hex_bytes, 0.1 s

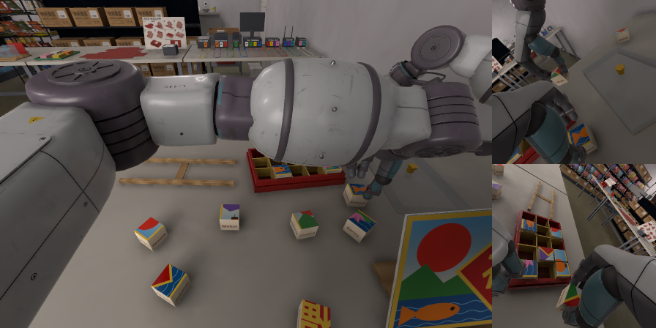R 322 317 545, 10 99 6, -88 6 48, 39, tips 21 27 153, 29 87 155, 6 87 155. L 293 358 369, 0 100 -1, -9 -1 -100, 51, tips 21 -22 153, 30 -94 155, 6 -94 155. Base. Camera 429, 0 63 77, 100 0 0

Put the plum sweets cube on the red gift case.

8D69197DB8017EA715CAD800800800800800800800800800800800800800800800908800800800800800800800800800800800800
